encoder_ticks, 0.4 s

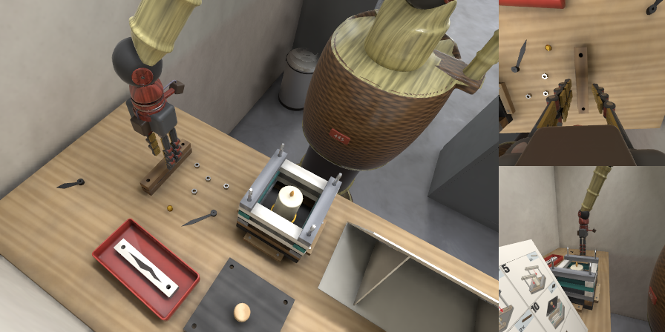R joints 31 34 34 76 -1 36 -37, 568 -325 78, -1 0 -100, 10 -99 0, 44. Torso joints 361. Base. Camera 813 66 695, -48 -27 -83, -60 80 8
2402,2438,2439,2908,2042,2455,1632,44,361,0,0,2048

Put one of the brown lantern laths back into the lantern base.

2401,2436,2440,2910,2042,2454,1634,44,361,0,0,2048
